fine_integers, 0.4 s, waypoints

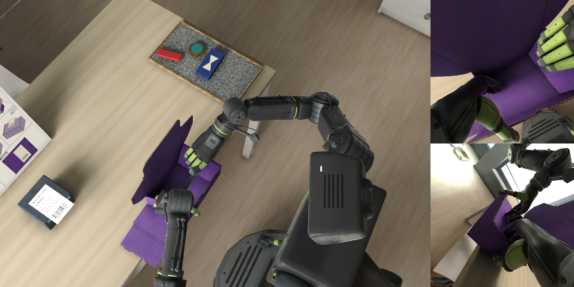R 442 -140 822, 33 14 -93, 1 99 16, 34, tips 16 24 124, 21 74 126, 4 74 125, -12 70 122, -28 72 109. L 420 26 818, -35 -14 -93, -94 4 35, 96, tips 16 16 121, 21 -104 125, 5 -106 123, -16 -103 121, -28 -101 104. Base. Camera 159 422 2306, 16 -39 -91, -89 -46 4
44180,-14036,82150,540,27954,2168,3427,1569,2427,12361,2138,7355,12558,424,7353,12512,-1237,6960,12165,-2780,7155,10909,42020,2568,81758,19479,-19790,-2156,9600,1637,1581,12068,2078,-10433,12468,482,-10625,12320,-1574,-10339,12084,-2849,-10061,10440,0,0,0

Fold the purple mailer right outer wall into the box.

44823,-14404,80591,316,26925,254,1115,1577,3225,12264,2067,6415,12409,426,6852,12412,-1236,6457,12166,-2789,6650,10911,41457,2572,80655,19124,-19473,-2517,9600,1516,1383,12166,2080,-10578,12450,419,-10602,12510,-1282,-10080,12206,-2839,-10070,10438,-6,-7,-5
